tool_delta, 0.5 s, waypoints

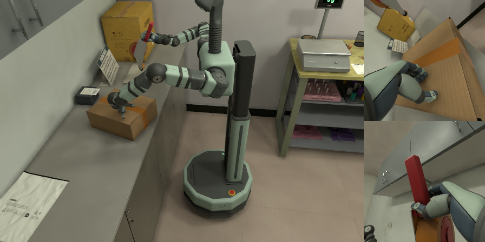R -248 684 1582, -30 5 -95, -62 -77 15, 13, tips 23 26 103, 18 53 105, 7 48 104, -10 42 100. L -371 959 1217, -1 100 1, 14 1 -99, 40, tips 13 -13 104, 18 -65 106, 3 -65 105, -10 -66 102. Base. Camera 1895, -3 64 76, 100 4 0

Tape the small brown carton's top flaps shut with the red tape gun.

R473456384488483506488t492544469i498474486m497487493r501496498 L502503514499501500503t499502500i501498501m500498501r500501499 B500500500
